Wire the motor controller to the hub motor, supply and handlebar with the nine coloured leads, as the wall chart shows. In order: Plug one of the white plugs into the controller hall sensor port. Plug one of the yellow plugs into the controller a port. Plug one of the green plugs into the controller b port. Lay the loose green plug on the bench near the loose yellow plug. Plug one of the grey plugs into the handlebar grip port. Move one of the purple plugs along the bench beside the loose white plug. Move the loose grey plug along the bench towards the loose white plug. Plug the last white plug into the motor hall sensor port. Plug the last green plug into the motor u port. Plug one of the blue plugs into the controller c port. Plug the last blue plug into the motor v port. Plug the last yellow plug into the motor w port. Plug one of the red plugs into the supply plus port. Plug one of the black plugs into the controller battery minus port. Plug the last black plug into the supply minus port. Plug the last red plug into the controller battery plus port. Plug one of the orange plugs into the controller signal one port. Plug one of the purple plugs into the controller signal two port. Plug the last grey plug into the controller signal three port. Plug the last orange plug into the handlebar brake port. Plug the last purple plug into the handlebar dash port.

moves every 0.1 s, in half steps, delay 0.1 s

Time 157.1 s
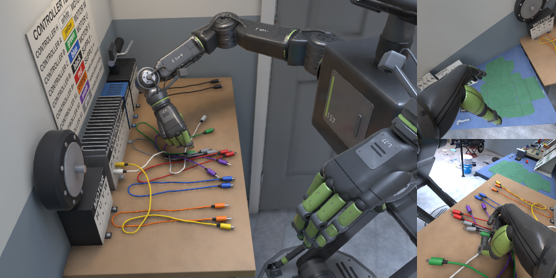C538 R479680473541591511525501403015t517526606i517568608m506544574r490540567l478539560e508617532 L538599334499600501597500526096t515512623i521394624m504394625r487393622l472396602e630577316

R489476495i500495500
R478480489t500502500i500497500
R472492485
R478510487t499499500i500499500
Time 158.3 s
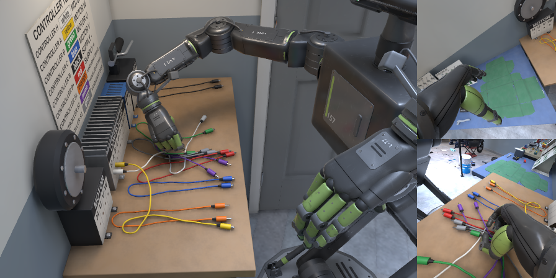C538 R474681470541591511525500403008t517531606i518563608m506543574r490540566l479539559e504618527 L538599334499600501597500526096t515512623i521394624m504394625r487393622l472396602e630577316

R527520514500506500500
R525522513500506500500
R516522509
R507518505
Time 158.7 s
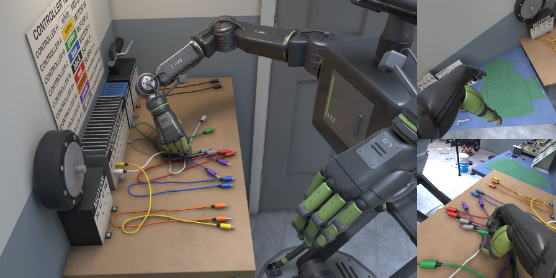C538 R478686472541591509521501402008t517531606i518564608m506543574r490540566l479539559e507620531 L538599334499600501597500526096t515512623i521394624m504394625r487393622l472396602e630577316

R502514501
R499512502
R499508509
R498506516
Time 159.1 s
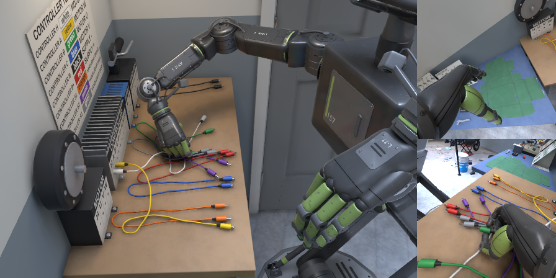C538 R478689473541591509521501402008t517531606i518564608m506543574r490540566l479539559e507621531 L538599334499600501597500526096t515512623i521394624m504394625r487393622l472396602e630577316

R499508519
R497508518
R499504512
hold
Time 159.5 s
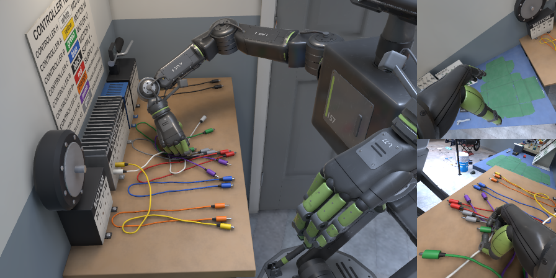C538 R477690476541591509521501402008t517531606i518564608m506543574r490540566l479539559e508622532 L538599334499600501597500526096t515512623i521394624m504394625r487393622l472396602e630577316

hold
Rl500499500
R502500501t500505500i500495500
R501502498
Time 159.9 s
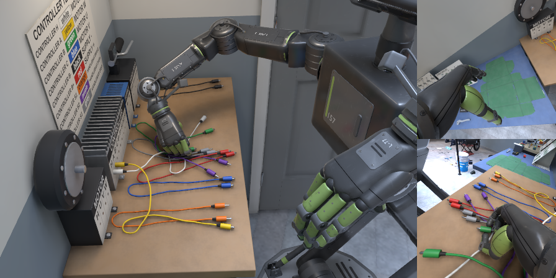C538 R477690476541591509521501402007t517531606i518563608m506543574r490540566l479539559e508622532 L538599334499600501597500526096t515512623i521394624m504394625r487393622l472396602e630577316

R502502497i500495500
R502502497i501495500
Rt500499499i500497499
Rt501504497i502493496m500500498r500501498l500501498
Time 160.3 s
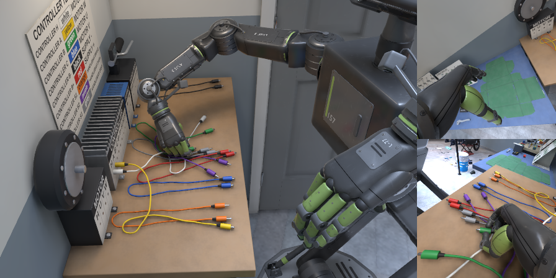C538 R477691476541591509521501402002t517534607i518559609m506543574r490540566l479538559e508622531 L538599334499600501597500526096t515512623i521394624m504394625r487393622l472396602e630577316

Rt501511494i502488493m500500497r500500497l501500497
Rt501512494i502487493m500500497r500500497l501501497
Rt501512494m500500497r500500497l501501497
Rt501513493m500500497r500500497
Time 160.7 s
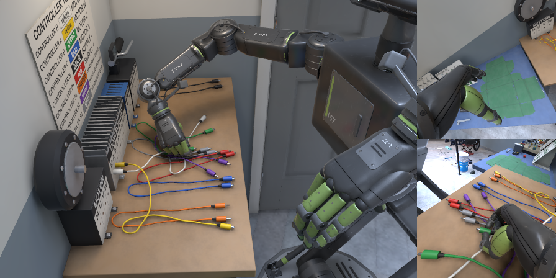C538 R477691476541591509521501402002t518534607i518558608m506543571r490540562l479540556e508622531 L538599334499600501597500526096t515512623i521394624m504394625r487393622l472396602e630577316

Rm500500497r500500497l500500498
Rm500500497r500500497l500500498
hold
Rm500500497r500501498l500501498
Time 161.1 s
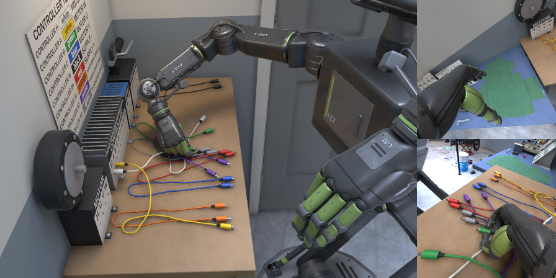C538 R477691476541591509521501402002t518534607i518558608m506543567r490540559l479540553e508622531 L538599334499600501597500526096t515512623i521394624m504394625r487393622l472396602e630577316

hold
Rm500500497
Rt501510495i502491495m501500500
R502496501t500501498i500501498m500500505r500500504l500499502
Rt499493500i498509499m500500506r500499504l500499504
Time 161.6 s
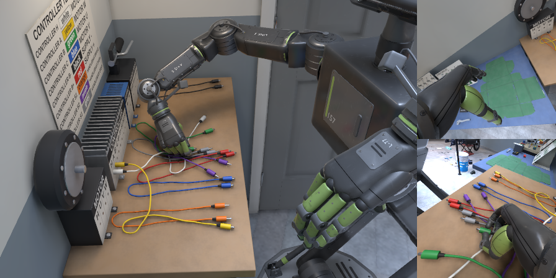C538 R477691476541591509521501402002t518534607i519558608m507543565r490541558l478541552e508622531 L538599334499600501597500526096t515512623i521394624m504394625r487393622l472396602e630577316

Rt499492501i498511500m499500506r500500507l500499504
R502492501t499491503i498510501m500500506
R502484501t500496500i499507500l500500502
R502476501i500503500r500500502
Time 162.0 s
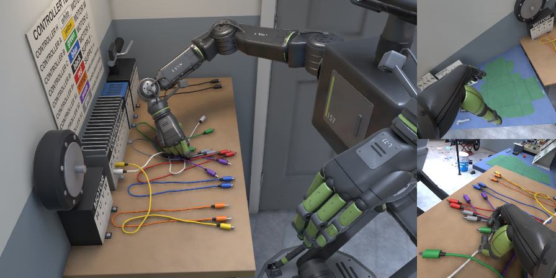C538 R477690476541591509521501402015t517526608i517569608m506543573r490540565l478540556e508621532 L538599334499600501597500526096t515512623i521394624m504394625r487393622l472396602e630577316

R502472501i500499500l500500502e500480503
R502480501e502486504
R502492501i500498500e498494499
Rl501500501
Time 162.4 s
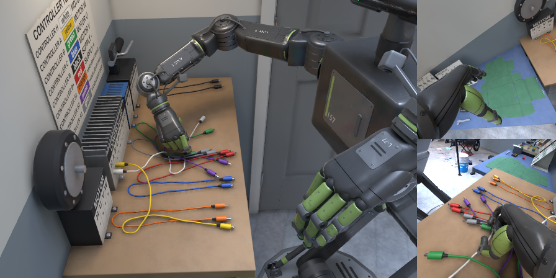C538 R477686476541591509521501402016t517525607i517569608m507543575r490540566l478540558e508619532 L538599334499600501597500526096t515512623i521394624m504394625r487393622l472396602e630578317

Ri500499500
hold
hold
R501474498t500505500i500495500
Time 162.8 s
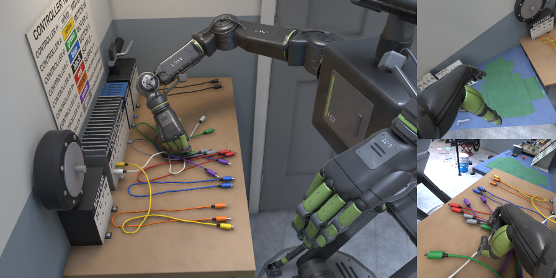C538 R477686476541591509521501402016t517525606i517568608m507543575r490540566l479540559e508619532 L538599334499600501597500526096t515512623i521394624m504394625r487393622l472396602e630577316

R499452494502498501500
R487446481500492500500i500495500
R474456464500484500500t500502500i500498500
R475488465500486500500
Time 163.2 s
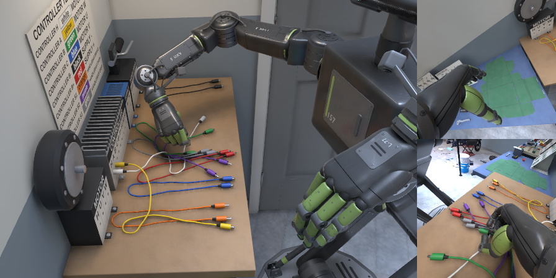C538 R475677473541591511525501403008t517530607i518563608m507543575r490540566l479540559e505615528 L539598334499600501597500526096t515512623i521394624m504394625r487393622l472396602e630577316

R485522477500492500500t500498499i500498499m500500499
R494526491t500502498i501495498m500500498r500500498l500500499
R500508500t500500499i500498499m500501500r500500499l500499500
Rt501505499i501496499m500500498r500500498l500500499
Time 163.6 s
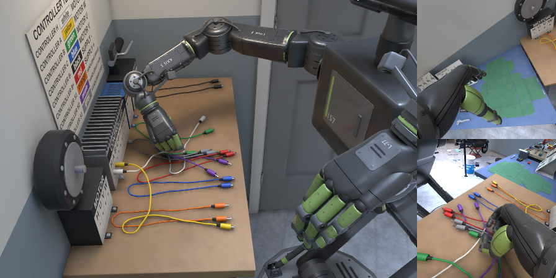C538 R472680469540590513530501405006t517531605i518560607m507543573r490540566l479540559e502617523 L538599334499600501597500526096t515512623i521394624m504394625r487393622l472396602e630577316

Rt500500501i499503501m500500501r500500501l500500501
R503500502t500499501i499504501l500500501
R511512505500504500500
R525522510500510500500
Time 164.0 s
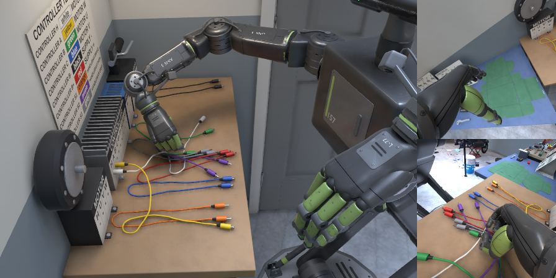C538 R472680469540591513529501404007t517531606i518563607m507543574r490540566l479539559e503618524 L538599334499600501597500526096t515512623i521394624m504394625r487393622l472396602e630577316

R531526515500512500500
R528526515497512500500
R517524510
R507520505500502500500
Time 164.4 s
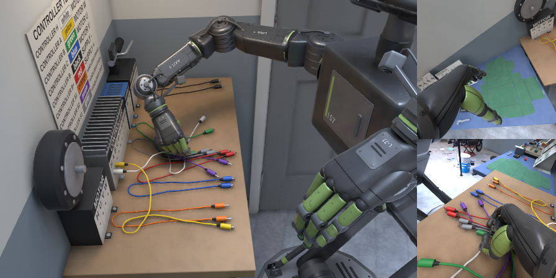C538 R478686472541591509521500402008t517531606i518564607m507543574r490540566l479539560e507620531 L539598334499600501597500526096t515512623i521394624m504394625r487393622l472396602e630577316

R500514503
R499512502
R500508507
R500508514
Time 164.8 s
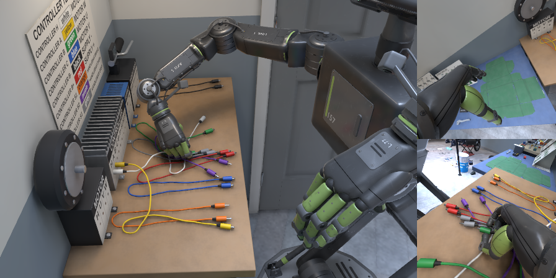C538 R478690472541591510521501402008t517531606i518564607m507543574r490540566l479539560e507621530 L538599334499600501597500526096t515512623i521394624m504394625r487393622l472396602e630577316

R498508520
R496508519
R499504512
hold
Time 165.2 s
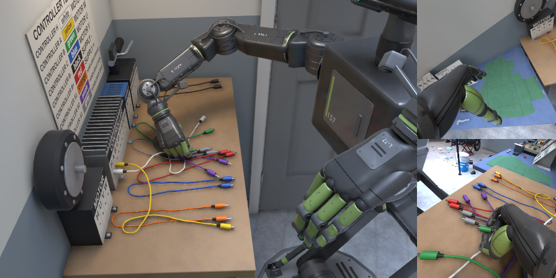C538 R477691476541591509521500402008t517531606i518564607m507543574r490540566l479539560e507622531 L538599334499600501597500526096t515512623i521394624m504394625r487393622l472396602e630577316

hold
R503502500t500505500i500495500
R502504497
hold
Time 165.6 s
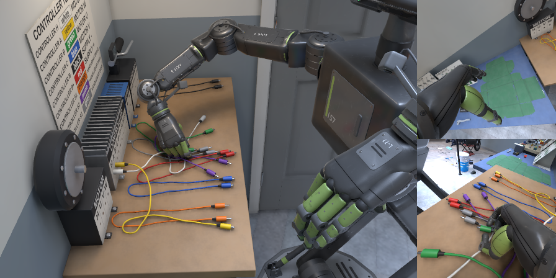C538 R477692475541591509521500402005t517533606i518562608m507543574r490540566l479539560e507622531 L538599334499600501597500526096t515512623i521394624m504394625r487393622l472396602e630577316

Ri500495500
Rt500498499i500498499
Rt501504497i501493497m500500498r500500498l500500498
Rt501510495i502489495m500500497r500500497
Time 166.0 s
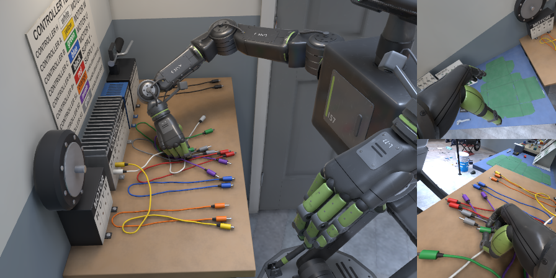C538 R477692475541591509521500402003t517534606i518560607m507543574r490540566l479539560e507622530 L538599334499600501597500526096t515512623i521394624m504394625r487393622l472396602e630577316

Rt501511494i502488494m500500497l501500497
Rt501511494m500500497r500500497
Rm500500497r500500497l501501497
Rt501511494m500500497
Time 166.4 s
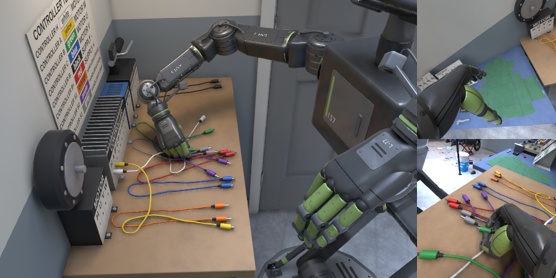C538 R477692475541591509521500402001t518535606i518559607m507543570r490540563l479539556e507622530 L538599334499600501597500526096t515512623i521394624m504394625r487393622l472396602e630577316

Rm500500497r500500497l500500498
Ri502488494m500500497l500500498
Rm500500497r500500497l500500498
hold
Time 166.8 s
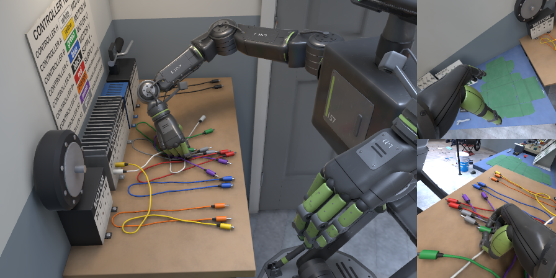C538 R477692475541591509521500402001t519535606i518559608m507543566r491540559l479540554e507622530 L538599334499600501597500526096t515512623i521394624m504394625r487393622l472396602e630577316

Rt500512494m500501498r499501498l500501498
hold
hold
Ri503487493m500501499r500501499l500501499
